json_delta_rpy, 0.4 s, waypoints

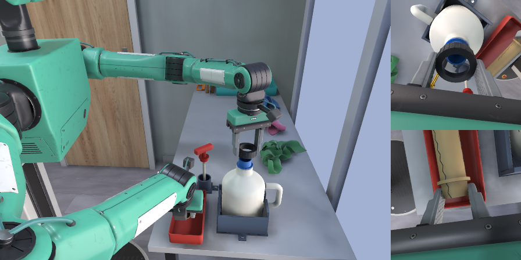R 474 -196 98, 5 44 -90, 99 -12 0, 36. L 657 -122 262, -1 0 -100, -96 -28 1, 55. Base. Camera 506 -775 685, 1 88 -48, 100 -3 -3

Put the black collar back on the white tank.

{"right": {"position": {"x": 0.0, "y": 0.0, "z": 0.2}, "rotation": {"roll": 0.1, "pitch": -0.1, "yaw": 0.0}, "grip": 0.21}, "left": {"position": {"x": -2.6, "y": 1.4, "z": -28.6}, "rotation": {"roll": 0.5, "pitch": -0.5, "yaw": 0.0}, "grip": 0.40}}
